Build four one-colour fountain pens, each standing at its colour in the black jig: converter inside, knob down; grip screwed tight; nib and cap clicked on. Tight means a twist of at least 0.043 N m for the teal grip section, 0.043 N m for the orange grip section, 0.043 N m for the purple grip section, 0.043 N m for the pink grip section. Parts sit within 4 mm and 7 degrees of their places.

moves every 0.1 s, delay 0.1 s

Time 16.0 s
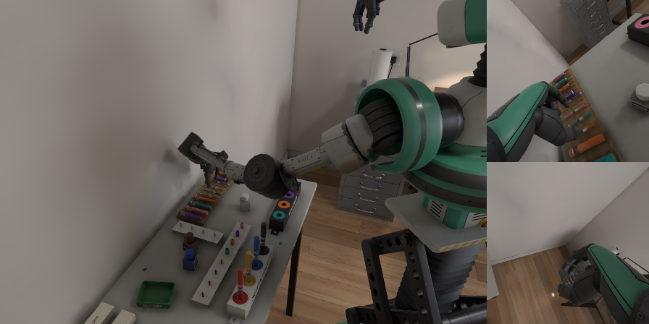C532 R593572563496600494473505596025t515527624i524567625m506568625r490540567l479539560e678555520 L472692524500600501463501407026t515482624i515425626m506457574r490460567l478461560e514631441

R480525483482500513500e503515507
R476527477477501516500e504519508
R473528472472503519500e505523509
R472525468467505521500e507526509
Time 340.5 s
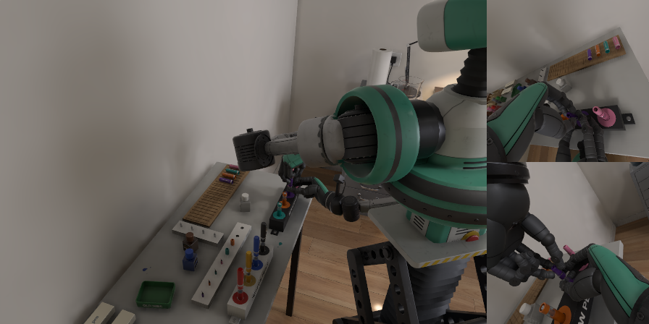C532 R539691512405521522522500597006t515535624i524556625m505557625r490543556l478542551e658657468 L539681514500600500600500504007t516464624i524444626m506440625r490460566l479461560e505620456

L499500499500542499500t499496500e477481478
L499500499500552499500t500497499i499503499m500502499
L498499499500558500500t501491496i499506498m500505498r500500498l500499498
L498499499501559500500t501484494i498509497m500508497r500500497l501500497e474473457
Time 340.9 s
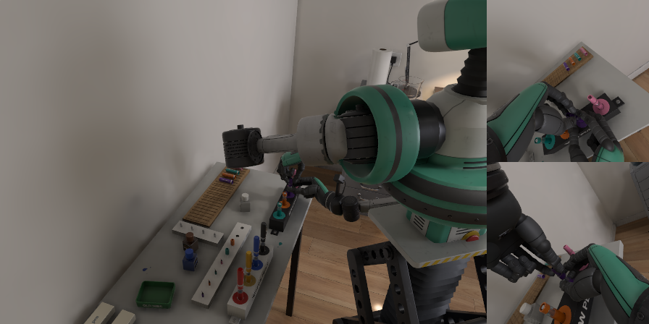C532 R539691512405521522522500597007t514535624i524556626m504557625r490543556l478542551e658657468 L539682514500600499587499451006t515463625i524444626m506440625r490460566l479461560e497614448

L498499499501559499500t500482493l501500497
L498499500501557499500m499507497r500500497l501500497
L498499501501552499500t499484494r500500497
L498499501501547499500l500500498e494480484
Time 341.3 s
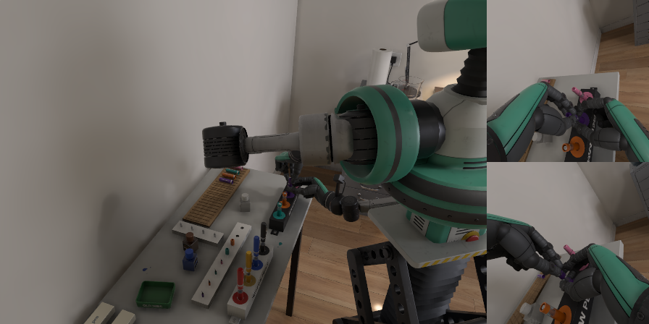C532 R539691512405521522522500597007t515535624i524556626m504557625r490543556l478542551e658657468 L539682513499600499514499401001t517460624i523447625m506442625r490460562l479461556e487603429

L498498502500543498500t498485494r500500497l500500498
L497498502501537498500
L497499503501533499500r500499497l500499498
L498498503501531499500
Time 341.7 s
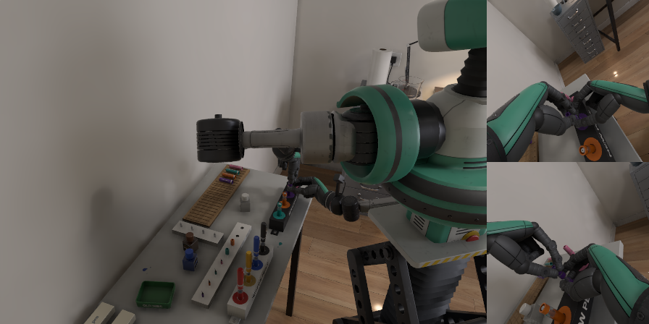C532 R539691512405521522523500597007t515535624i524557626m504557625r490543556l478542551e658657468 L539682513500600499462499408000t517460624i523448625m505442625r490460560l479461554e486597428

L498498503500532499500
L499498504501533499500t497486495r500499498l500499499
L499498504501534499500e504512513
L500498504501537499500
